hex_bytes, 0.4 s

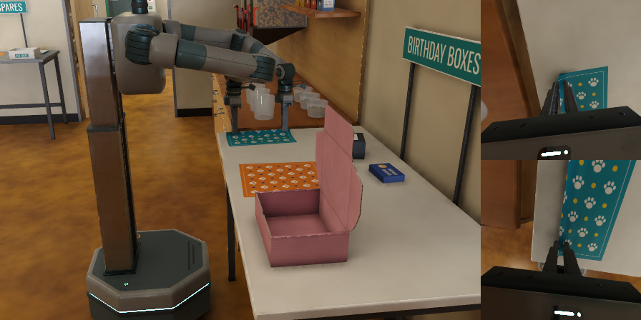R -36 643 2048, -1 100 0, 14 0 -99, 13. L 193 643 2081, 0 100 0, 14 0 -99, 13. Base. Camera 1474, -1 36 93, 100 1 0

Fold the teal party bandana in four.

8177866D37F280A76FB847EC7536C98107F8891B84800800800
